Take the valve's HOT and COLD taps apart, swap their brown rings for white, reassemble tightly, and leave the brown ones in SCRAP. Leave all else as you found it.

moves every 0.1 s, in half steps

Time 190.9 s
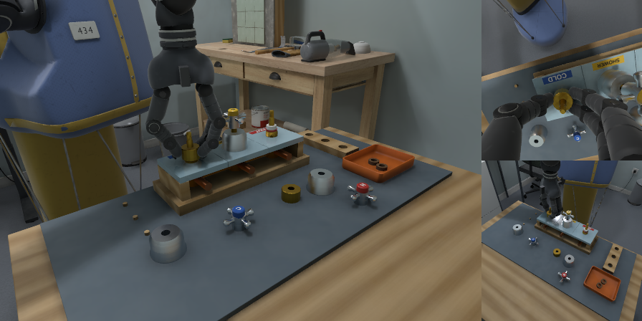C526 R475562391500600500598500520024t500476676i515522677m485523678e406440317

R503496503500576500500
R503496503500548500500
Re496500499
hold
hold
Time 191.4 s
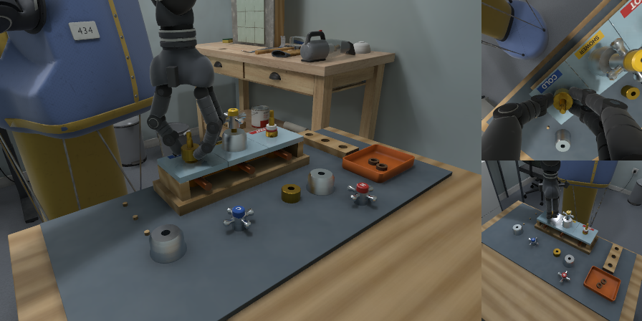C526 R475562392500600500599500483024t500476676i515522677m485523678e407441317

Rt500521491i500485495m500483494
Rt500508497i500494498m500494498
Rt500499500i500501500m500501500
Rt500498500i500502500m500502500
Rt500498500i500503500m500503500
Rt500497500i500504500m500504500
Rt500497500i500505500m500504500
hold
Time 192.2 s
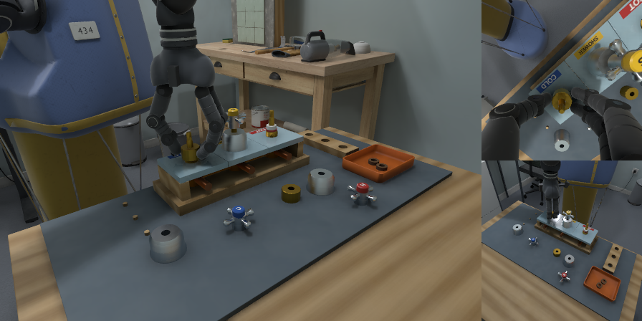C526 R476561392500600500599500484035t500470677i515527678m485528678e407440317

Rm500502500
hold
R498498502500498500500
R498494502500474500500
R498490502500446500500
R498488502500422500500e492492500
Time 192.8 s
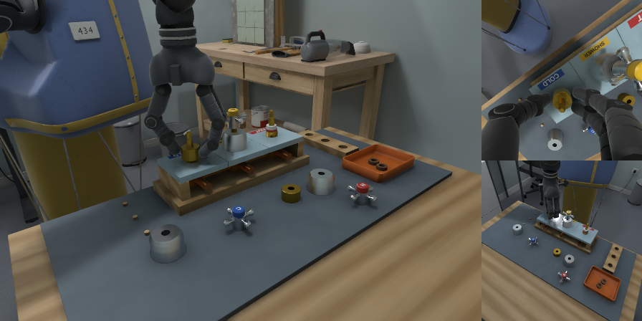C526 R476561392500600501600500502037t500469677i515528678m485529678e406440317

R500490502500408500500e492490502
R500492502500402500500e494492501
R500496502500400500500e494498499
R500496502500400500500
R500498502500400500500e496498499
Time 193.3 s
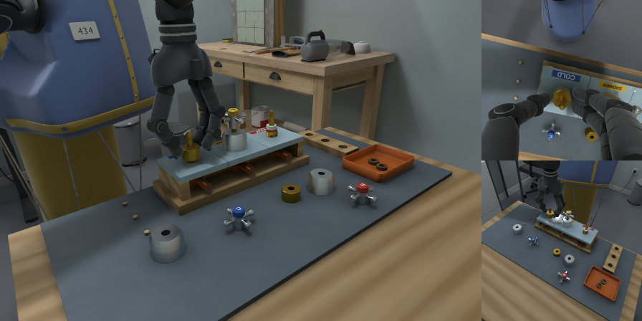C526 R476559391500600501563500578037t500469677i515528678m485529678e405438317

R500498502500400500500
R500498502500402500500e496496499
R501498504500402500500
R501496504500400498500e497494503
R500496502500400498500
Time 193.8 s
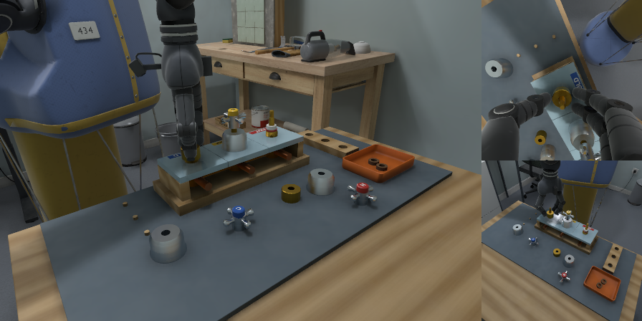C526 R476560391500600501478499598037t500469677i515528678m485529678e406436318

R500496502500400500500e496496501
R501498504500400500500
R501498504500400500500e498494502
R499498504500400500500
R499498504500402500500e498494502
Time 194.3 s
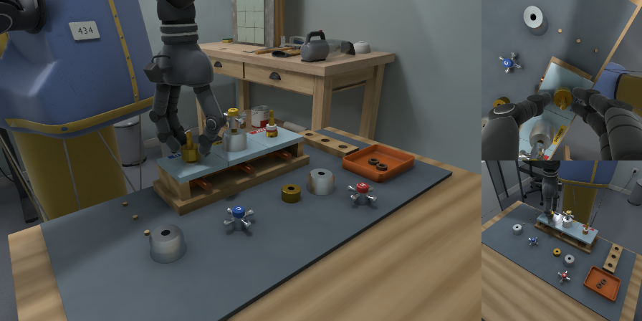C526 R476559391500600501410499543037t500469677i515528678m485529678e406434319

R501498504500402500500
R501496504500400498500e496496501
R499496504500400498500
R499496504500400500500e496494501
R499498504500400500500
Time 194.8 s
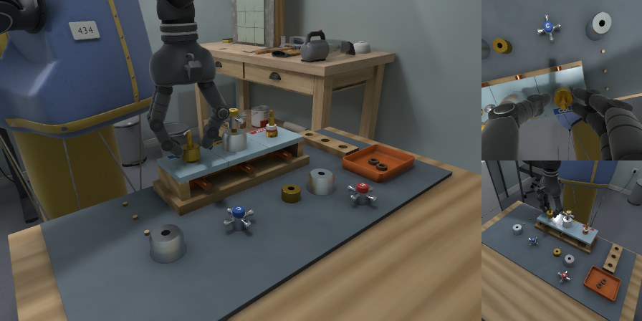C526 R476559392500600500410500457037t500469677i515528678m485529678e406432321

R499498504500400500500e496496501
R499498504500402500500
R498498502500402500500e496494501
R498498502500400500500
R497496503500400500500e494496501
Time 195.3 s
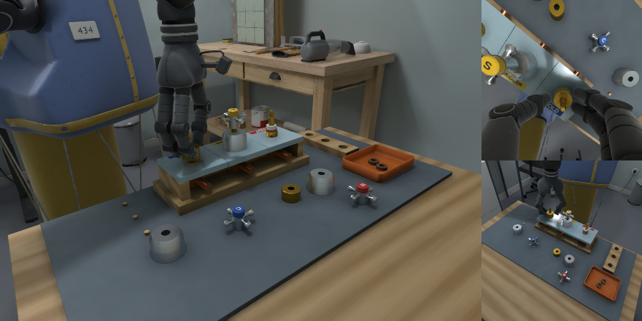C526 R476559392500600500478500402037t500469677i515528678m485529678e406430322

R497498503500400500500
R498500502500400500500e496498499
R498504502500404500500
R498504502500414500500e498498500
R498504502500430500500t500506500i500496501m500495500
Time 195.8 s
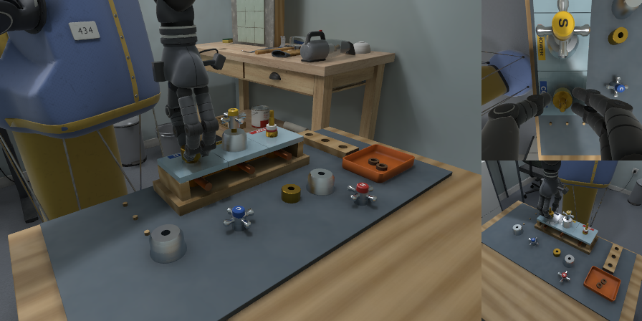C526 R476561392500600500560500420037t500469677i515528678m485529678e406428323

R498500502500458500500
Ri500496500m500495500
Rt500500499i500494500m500495500
R500498502i500494500m500499500
hold
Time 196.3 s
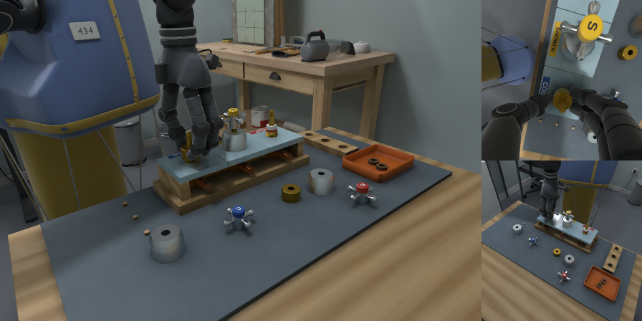C526 R476561392500600500573500432029t500473677i515523679m485524678e406428323

Rt500509498i500496498m500494498
Rt500521493i500488495m500485495
R499498504500506500500t500527490i500483493m500481493
R499498504500530500500t500525490i500483493m500481493
R500498502500556500500i500483493m500480493e497506495
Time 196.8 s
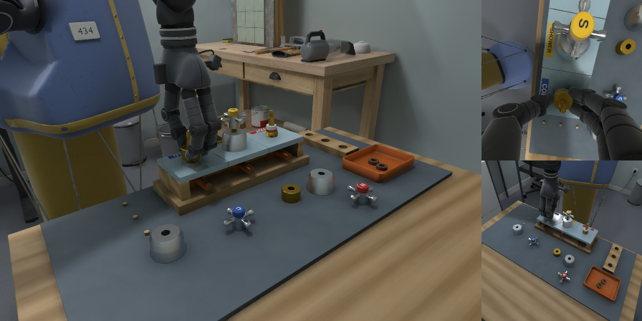C526 R476561392500600500563500422024t500476676i515521678m485523678e406429322

R500498502500580500500i500482493
R501498504500594500500t500529487i500478491m500476491e496510493
R501498504500600500500t500532485i500476490m500474490
R501496504500602500500t500533484i500475489m500473489e496510493
R501496504500602500500
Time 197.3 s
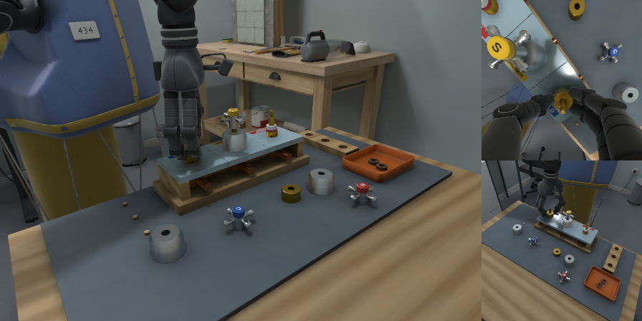C526 R476561392500600501483501402024t500476676i515521678m485523678e407430322

R501498504500602500500t500532484e496512493
R498498502500602500500
R499496504500602500500e494512493
R499496504500602500500
R499496504500602500500e497512495
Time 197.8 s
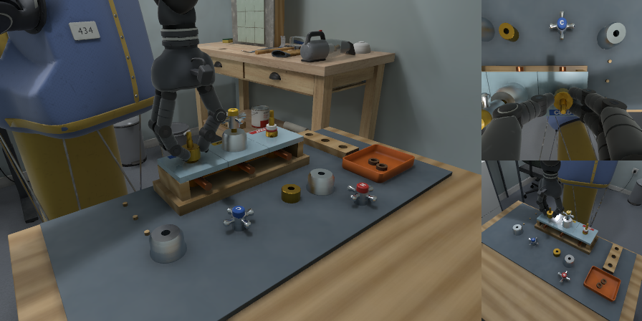C526 R477561391500600501411500454023t500476676i515521678m485523678e407433320

R499496504500602500500
R499496504500600500500e497510495
R499496506500602500500
R499496506498602500500
R499496506500602500500e497512495
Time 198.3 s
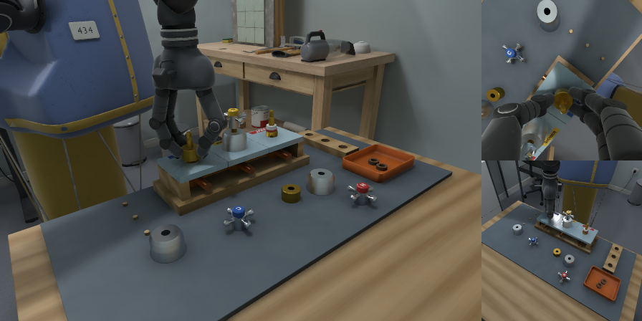C526 R476561391500600500410500543023t500476676i515521678m485523678e407435319

R499496506500600500500
R499496506500600500500e495510495
R501496506500602500500
R501496506500602500500e497510497
R501496506500596500500
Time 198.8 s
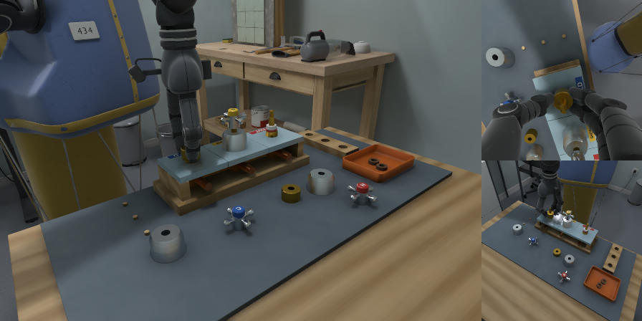C526 R476561391500600501478499598024t500476676i515521678m485523678e406437318

R501496506498584500500
R501496506498564498500
R503496505500534498500
R503496505
hold
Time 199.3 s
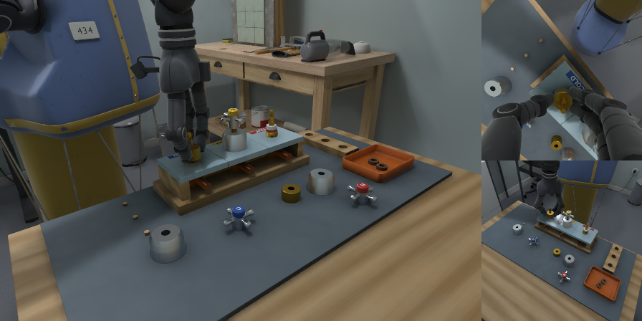C526 R476561391500600501514499599024t500476676i515521677m485523678e406438317

R503496505500502500500
R503496505500510500500e498498500
R503496505500532500500e498500500
R503496505500542500500
R503496505500530500500
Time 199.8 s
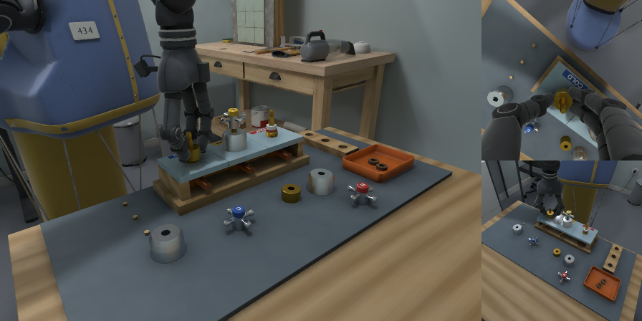C526 R475561391500600501532500595024t500476676i515520677m485523678e406438318

hold
hold
R503496505500526498500
R503496505500546498500
R505496503500538500500i500478490m500472488
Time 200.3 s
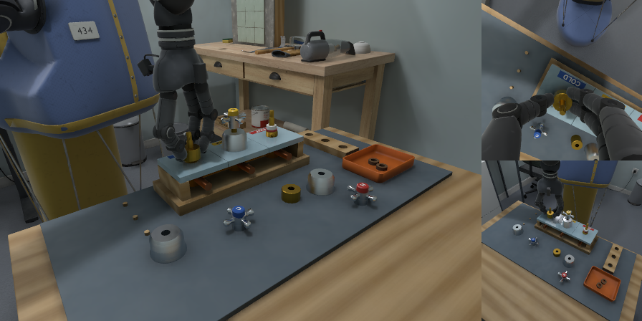C526 R475561392500600501551500586022t500476676i515517677m485524678e406439317

Ri500481491e498500498
hold
hold
R508496500500504498500t500525489i500486494m500478492
Rt500509497i500495498m500492498
